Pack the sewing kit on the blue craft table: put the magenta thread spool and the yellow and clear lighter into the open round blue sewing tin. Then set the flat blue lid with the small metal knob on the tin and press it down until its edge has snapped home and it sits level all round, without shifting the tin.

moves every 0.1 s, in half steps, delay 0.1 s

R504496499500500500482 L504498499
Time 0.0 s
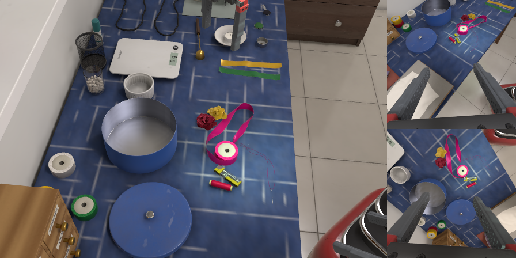C552 R520643425500600500563500423080e568576438 L574665327453566559579502561080e654631297

R494494489499492504500
R482492472495482511500
R465490448491466521500e502524486 Le496500501
R450488428486452530500e503536481 Le496498501
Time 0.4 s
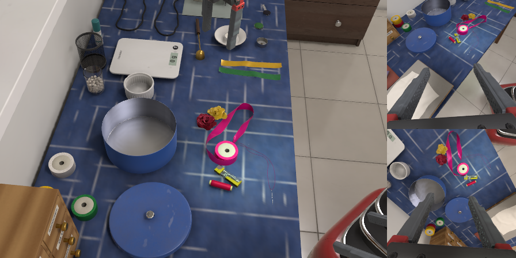C552 R518643423497600499568501426062e568576438 L574665327453566559579502561080e654631297

R442488419485444536500e505550477 Le496496503
R445490421487444536500e501566464 L502496500
R451494426489448534500e502574455
R458502431493450533500e501586437
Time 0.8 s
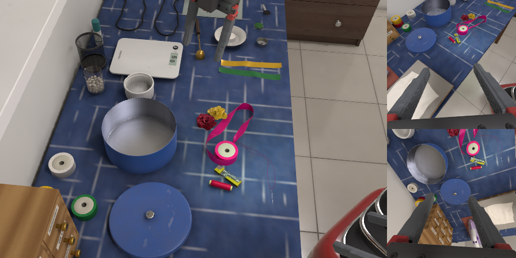C552 R509641410481597488586510450062e568582434 L574665327453566559579502561080e654631297

R460512433495450535500e506588428
R462524433499448536500e512592415
R471542433507444539500e520594398 L504498499
R479558436518442540500e530596383
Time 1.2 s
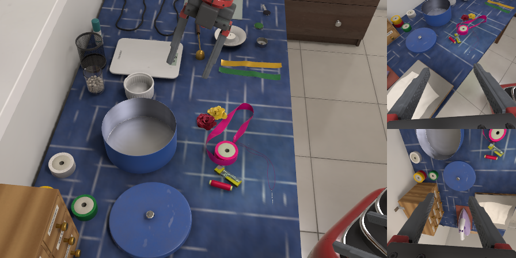C552 R502643399468592477593526476062e569596424 L574665327453566559579502561080e654630297

R494578444530440538500e542598367
R510592454539442535500e551602360
R528602468551444529500e557604361 Le496500499
R542602482558446526500e565602372 Le496500501
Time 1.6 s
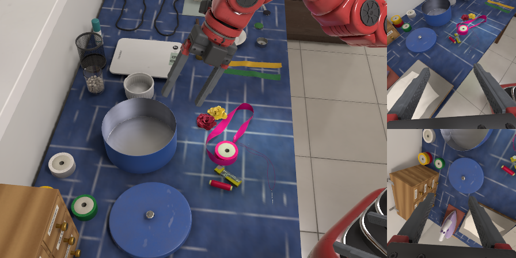C552 R500655389457587477588546512062e575611404 L574665327453566559579502561080e654630297

R550590493564448523500e573592387 Le496500501
R557578500568450521500
R559562506569450517500
R558548508571452516500
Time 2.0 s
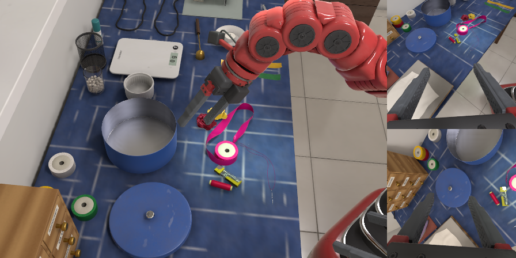C552 R508671388450586492572546552062e586627386 L574665327453566559580502561080e654630297

R556536510571452514500
R554522511571454514500
R552512509568454513500
R548502510562458514500
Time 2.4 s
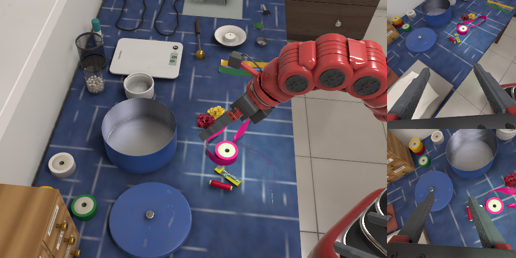C552 R517677389442581510550526583062e600638376 L574665327453566559579502561080e654630297

R538498509552466511500
R529498506540474509500e545548504
R515496504525484505500e523532507
R508496503e509520507
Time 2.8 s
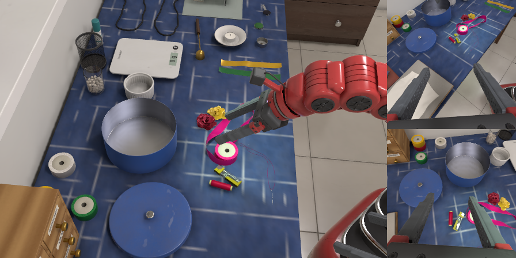C552 R523677391434573519531503595062e612647374 L574665327453566559580502561080e654630297

hold
hold
hold
hold
R502498500
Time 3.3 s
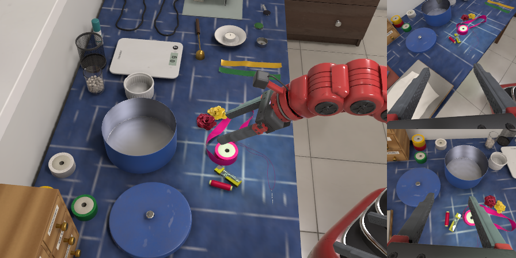C552 R523677391434572520529500596062e613649375 L574665327453566559579502561080e654631297

hold
R504498499
hold
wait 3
R502500502 L502500502
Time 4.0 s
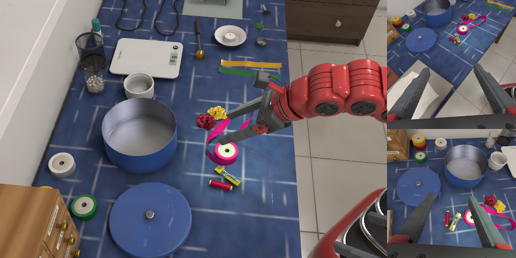C552 R524677391434572520529500596062e613649375 L574665327453566559579502561080e654631297

R502508502e500512500 L502508502e496514501
R502522502e500526500 L502522502e496528501
R502538502e498542498 L502538500e496544499
R500554500e500554500 L502554500e498556500
R500566500e502562502 L502566500e498564502
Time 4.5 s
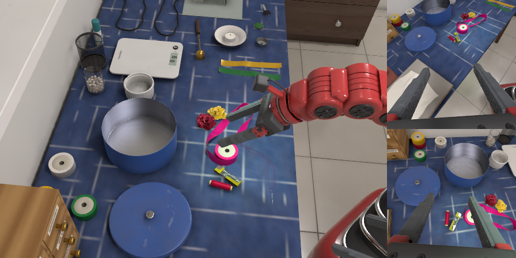C552 R524680391434572520529500596062e614652375 L574668327453566559579502561080e654634297

R502566500e502564502 L502566502e498564502
R502560502e502562500 L502562502e498562502
R502558502e500560500 L502558502e496562501
R502556502e500558500 L502556502e496560501
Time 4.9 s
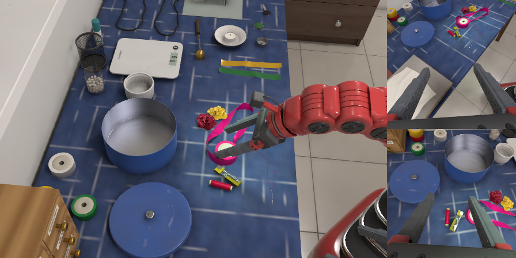C552 R524691391434572520529500596062e614662375 L574679327453566559579502561080e654644297

R502556500e500558500 L502554500e496558501
R502554500e500558500 L502554500e496556501
R502554500e500558500 L502554500e498556500
R502552502e500556498 L502552502e498556500
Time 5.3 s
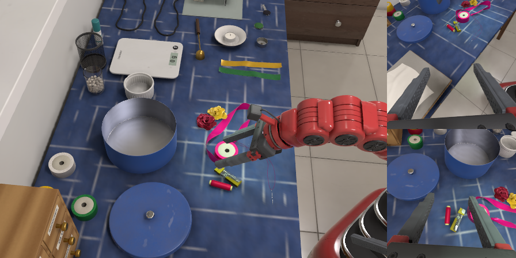C552 R524701391434572520529500596062e614672375 L574689327453566559579502561080e654654297

R502554502e500556498 L502554502e498556500
R502552502e498556498 L502554502e496556501
R502552500e498558498 L502552502e496556501
R500546500e496554499 L500546502e496554499
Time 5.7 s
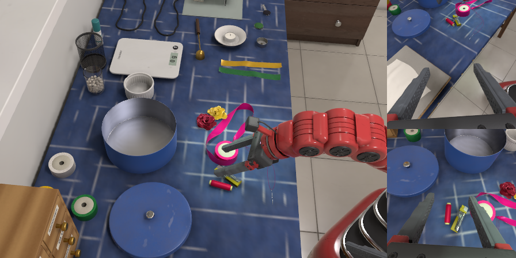C552 R524710391434572520529500596062e614681375 L574698327453566559579502561080e654663297

R500536500e495544497 L502534500e496544499
L502520500
hold
hold
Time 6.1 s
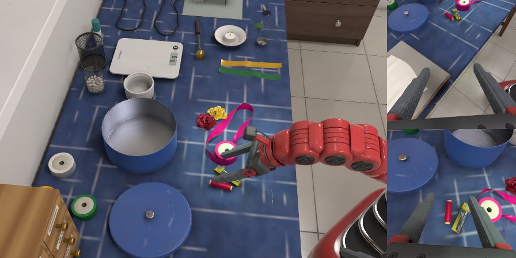C552 R523717391434572520529500596062e613689375 L574705327453566559579502561080e654671297

hold
R498518500500500498468e493512511
R496534501497500496500e487522522
R492550501497500492500
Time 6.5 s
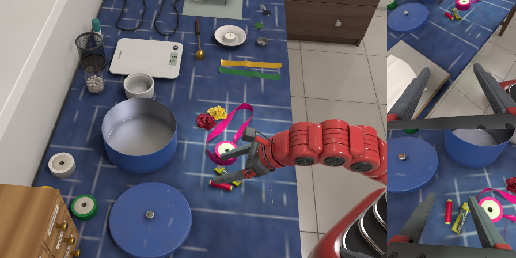C552 R523718390434572520529500596054e613689375 L574705327453566559579502561080e654671297

R492554501497500492500
R492552501497500492500
R494548501497500494500
R498542500
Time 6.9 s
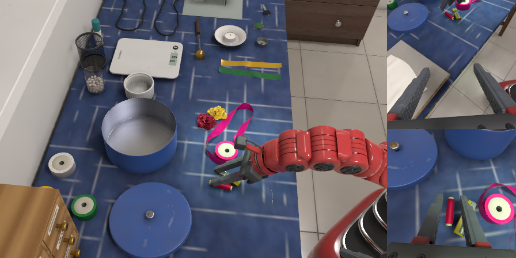C552 R521727391438576520530500596030e611693379 L574705327453566559579502561080e654671297

R500536500
R502530500
R502526502
R502518500
